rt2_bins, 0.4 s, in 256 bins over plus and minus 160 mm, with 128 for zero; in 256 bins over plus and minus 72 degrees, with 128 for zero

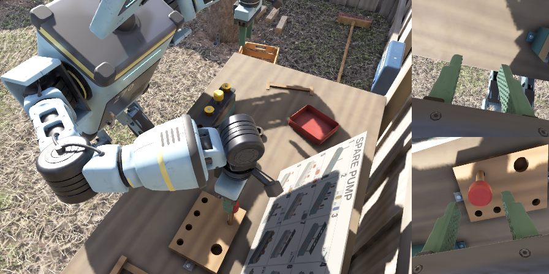R 602 -209 156, 0 0 -100, 8 -100 0, 50. L 355 307 206, 0 0 -100, 7 -100 0, 43. Base. Camera 735 -527 784, -35 53 -77, 84 54 -1

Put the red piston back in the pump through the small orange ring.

0 127 128 106 128 128 128 139 128 128 128 128 128 128 155 128 128 128
